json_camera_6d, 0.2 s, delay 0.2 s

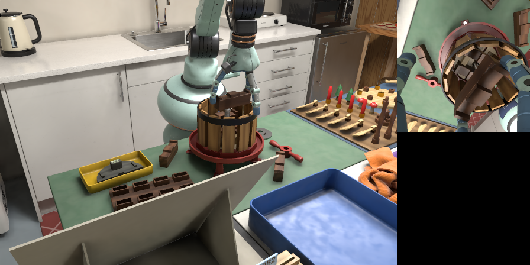R 109 -94 942, -2 86 51, -50 -45 74, 129, tips 0 -82 147, 60 32 150, -59 32 150. Base. Camera 576, -1 -88 -47
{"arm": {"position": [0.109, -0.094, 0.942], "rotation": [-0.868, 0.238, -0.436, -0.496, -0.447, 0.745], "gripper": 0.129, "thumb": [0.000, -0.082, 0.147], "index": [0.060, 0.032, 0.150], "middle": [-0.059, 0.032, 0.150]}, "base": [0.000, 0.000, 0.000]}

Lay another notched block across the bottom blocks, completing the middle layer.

{"arm": {"position": [0.109, -0.086, 0.948], "rotation": [-0.867, 0.237, -0.438, -0.498, -0.444, 0.745], "gripper": 0.114, "thumb": [0.000, -0.081, 0.146], "index": [0.050, 0.031, 0.152], "middle": [-0.049, 0.030, 0.152]}, "base": [0.000, 0.000, 0.000]}
